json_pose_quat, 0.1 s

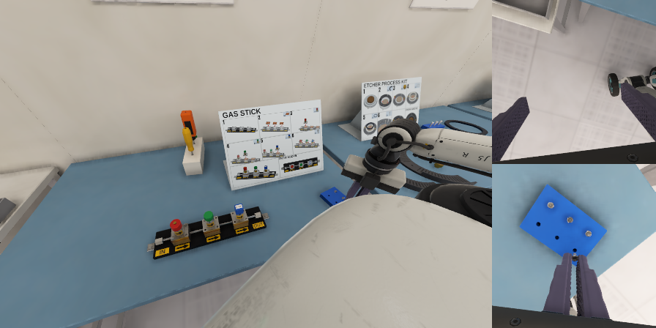R 148 -517 919, 0 0 -100, -97 -25 0, 8. L 329 501 1210, 0 0 -100, 0 -100 0, 128. Base. Head -41 41. Camera 133 -56 1369, 56 -50 -66, -66 -75 0
{"right": {"position": [0.148, -0.517, 0.919], "rotation": [0.001, 0.791, -0.611, 0.001], "gripper": 0.008}, "left": {"position": [0.329, 0.501, 1.210], "rotation": [0.000, 1.000, 0.000, 0.000], "gripper": 0.128}, "base": [0.000, 0.000, 0.000], "head": [-0.721, 0.722]}

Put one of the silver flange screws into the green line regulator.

{"right": {"position": [0.156, -0.511, 0.966], "rotation": [0.000, 0.792, -0.611, 0.001], "gripper": 0.005}, "head": [-0.720, 0.721]}
